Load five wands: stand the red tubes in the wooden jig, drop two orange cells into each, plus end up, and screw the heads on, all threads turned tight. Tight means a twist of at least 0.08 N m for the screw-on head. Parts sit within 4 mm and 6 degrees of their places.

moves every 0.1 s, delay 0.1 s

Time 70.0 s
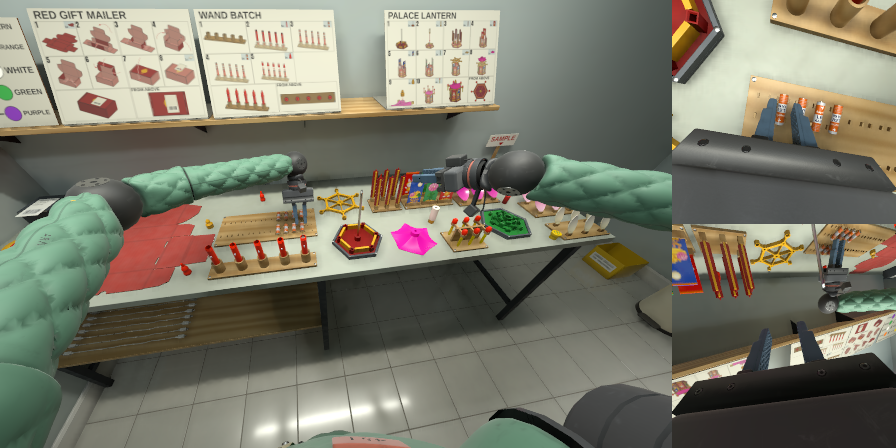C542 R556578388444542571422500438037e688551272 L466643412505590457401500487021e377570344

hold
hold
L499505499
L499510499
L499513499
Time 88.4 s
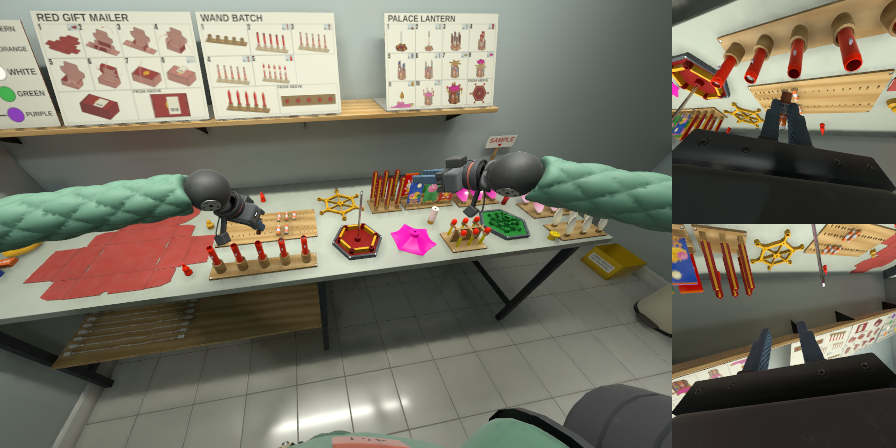C542 R557579389444542571422500438037e688551274 L441613374519587546406503535012e319558291

L498510497
L499508498
hold
hold
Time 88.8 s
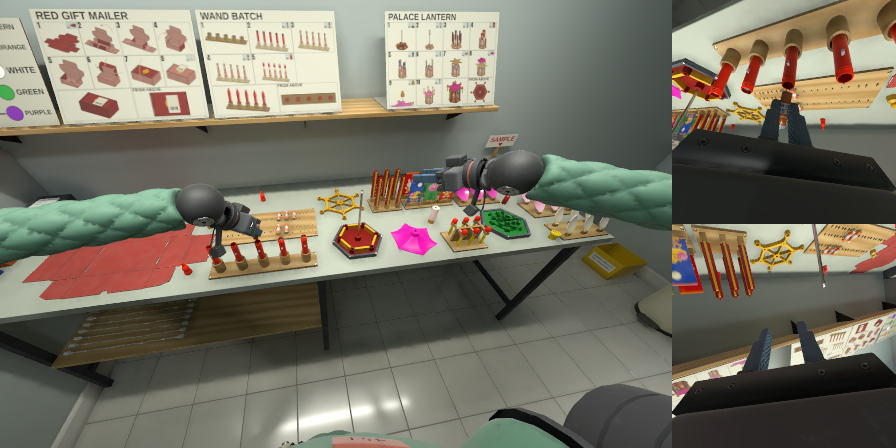C542 R557579389444542571422500438037e688551273 L440616372520584550407500536012e317560287

hold
L500502500501501499500
L500506500
L500506500
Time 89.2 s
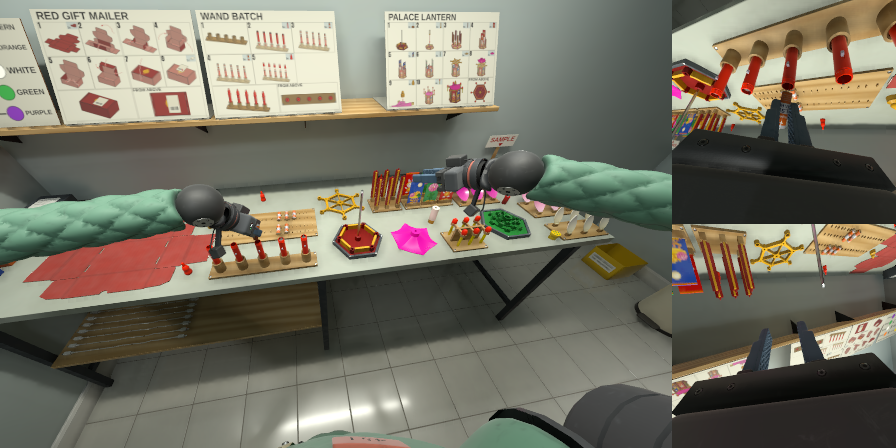C542 R557578389444542571422500438037e688551273 L440616372520584551407500537012e317560287

L499504500
L500503500503500499500
L500501500506500497500
L499500499512500495500
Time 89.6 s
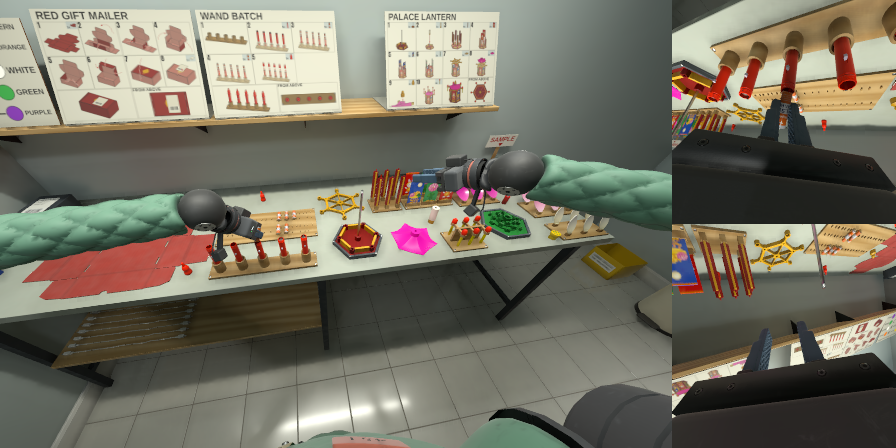C542 R557579389444542571422500438037e688551273 L440619372521583552407500537012e317562286

L498499497518500493500
L498500495521500492500
L497501495522500491500
L498501495523500491500e493527471
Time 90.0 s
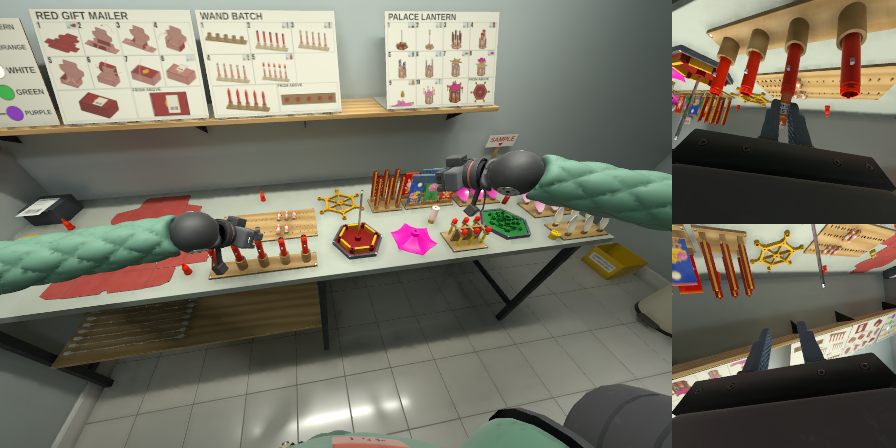C542 R557578389444542571422500438037e688551273 L440619372528567569407500537012e313569277

L498502495521500492500
L499501496513500495500
hold
hold
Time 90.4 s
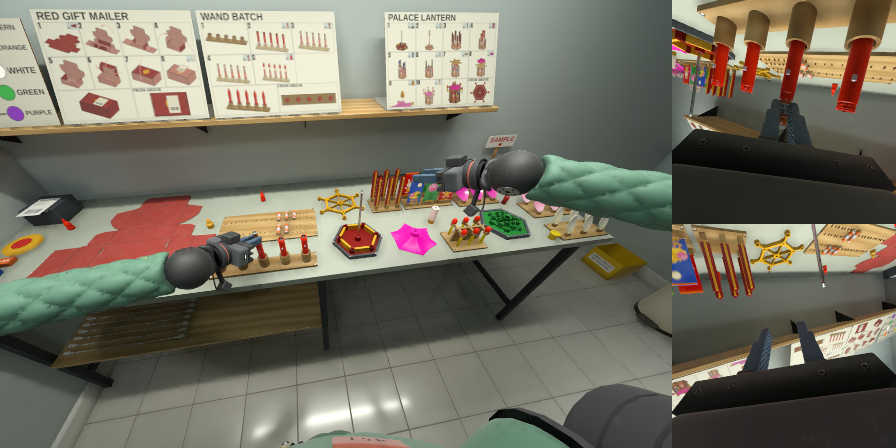C542 R557579389444542571422500438037e688551274 L440620370534543584407500537012e311579267

hold
L499498499501500500510
L499498499501500500509
hold
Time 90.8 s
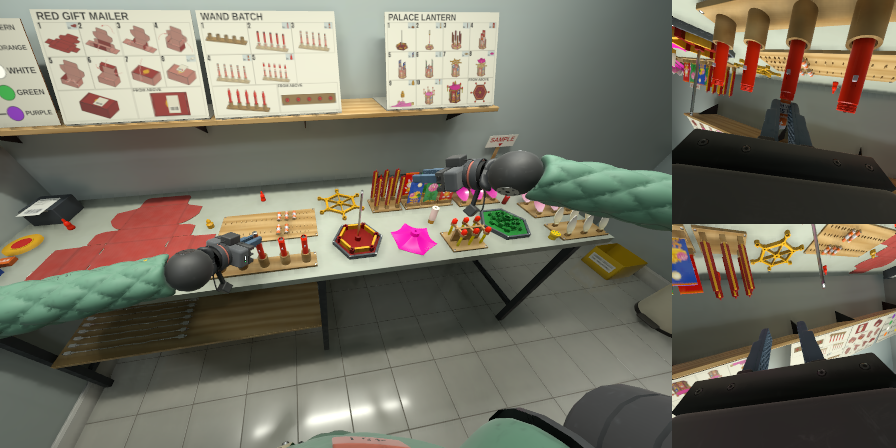C542 R557579389444542571422500438037e688551274 L440620370534542584407500537012e311579266

hold
hold
hold
L500498499
